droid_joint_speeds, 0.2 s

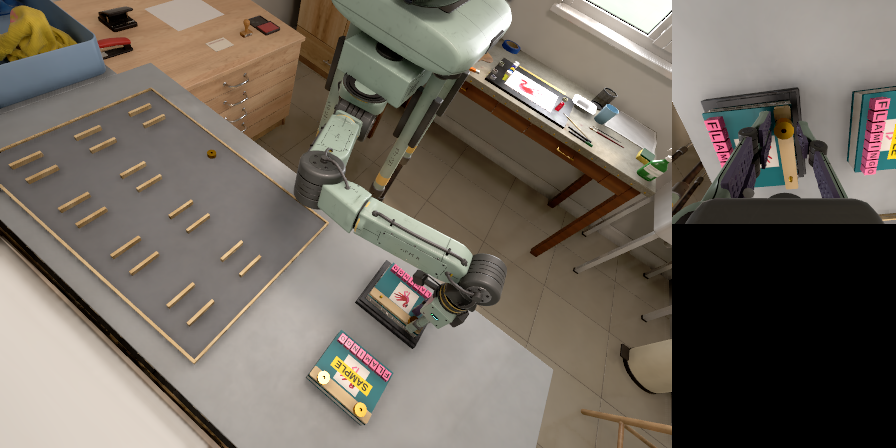R joints -11 102 -84 83 102 -98 13, 571 453 856, 0 -1 -100, 99 -15 0, 33. Torso joints 548. Base. Camera 990 278 1554, -58 -14 -80, -56 79 26

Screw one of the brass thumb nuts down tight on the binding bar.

[0.00, -0.14, 0.17, 0.02, -0.16, -0.13, -2.17, 0.73, -0.001, 0.000, 0.000, 0.00]
